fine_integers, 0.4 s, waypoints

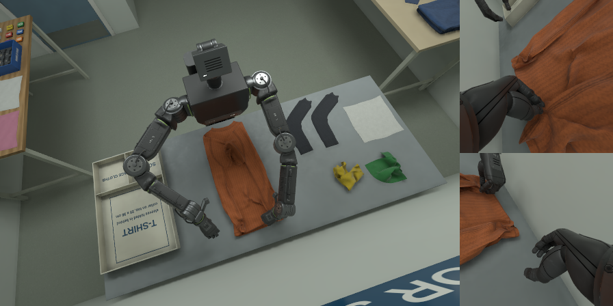R 610 -217 111, 0 0 -100, 91 42 0, 31, tips 13 18 105, 17 61 105, 3 61 105, -11 61 102, -24 62 92. L 638 68 26, -4 20 -98, -17 96 21, 0, tips 11 -36 104, 19 -42 106, 4 -42 105, -10 -39 103, -23 -40 92. Base. Camera 672 -73 1187, -35 4 -93, 30 95 -7
60952,-21685,11104,-16884,-26489,-36,3078,1282,1764,10452,1744,6101,10502,347,6104,10484,-1070,6127,10220,-2354,6240,9170,63848,6780,2615,2772,-30935,-3220,0,1099,-3594,10358,1864,-4217,10554,378,-4180,10535,-1037,-3865,10257,-2339,-4008,9192,0,0,0

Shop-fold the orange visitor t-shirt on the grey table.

60959,-21673,11102,-16873,-26497,-54,3063,1265,1730,10452,1743,6139,10506,344,6098,10487,-1096,6048,10242,-2338,6212,9226,63758,5144,2574,2777,-31039,-2763,0,1915,-7431,7587,1392,-1616,8975,427,-2908,9777,-1032,-3921,10245,-2330,-4004,9192,1,0,0
